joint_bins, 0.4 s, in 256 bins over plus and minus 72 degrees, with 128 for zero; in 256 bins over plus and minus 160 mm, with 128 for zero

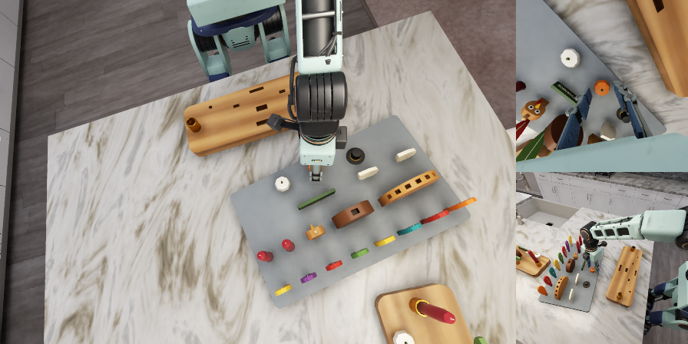R joints -40 53 -43 82 39 60 94, 594 138 64, 0 0 -100, -97 26 0, 50. Torso joints 438. Camera 811 76 700, -33 -11 -94, 16 97 -17

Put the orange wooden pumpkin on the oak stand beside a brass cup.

129 130 130 128 129 126 127 93 128
